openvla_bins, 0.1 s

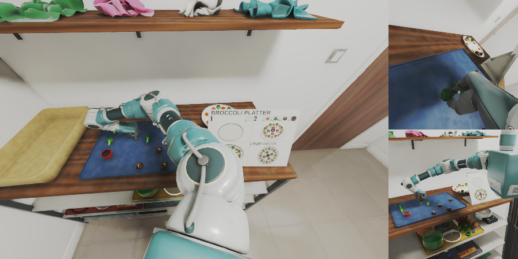R -347 37 756, 0 66 75, 88 -35 31, 0, tips 15 38 124, 16 58 125, 6 44 66, -10 40 58, -21 40 53. Base. Head -76 48. Camera 640, 0 -67 -75

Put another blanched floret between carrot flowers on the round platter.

140 114 132 128 126 126 0 128 128 128 128 128 128 128 128 128 128 128 128 128 128 127 128 128 128 128 128
